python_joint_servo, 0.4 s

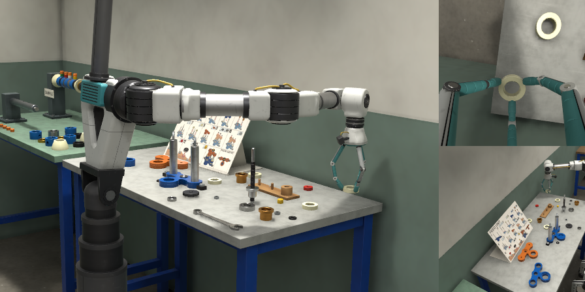R joints 96 42 -94 65 92 -87 -47, 726 -391 65, 0 0 -100, 34 94 0, 45, tips 0 -29 199, 26 15 199, -25 15 199. Torso joints 285. Base. Camera -894 -1839 644, 58 79 -21, 80 -59 1
arm.servo_j([1.679, 0.730, -1.640, 1.133, 1.601, -1.519, -0.824])
arm.gripper.move(0.045)
arm.move_thumb(0.000, -0.029, 0.199)
arm.move_index(0.026, 0.015, 0.199)
arm.move_middle(-0.025, 0.015, 0.199)
torso.move(0.285)
base.move(0.000, 0.000, 0.000)

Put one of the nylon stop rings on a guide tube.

arm.servo_j([1.756, 0.808, -1.630, 1.526, 1.634, -1.583, -0.510])
arm.gripper.move(0.031)
arm.move_thumb(0.000, -0.019, 0.197)
arm.move_index(0.012, 0.008, 0.195)
arm.move_middle(-0.012, 0.007, 0.195)
torso.move(0.286)
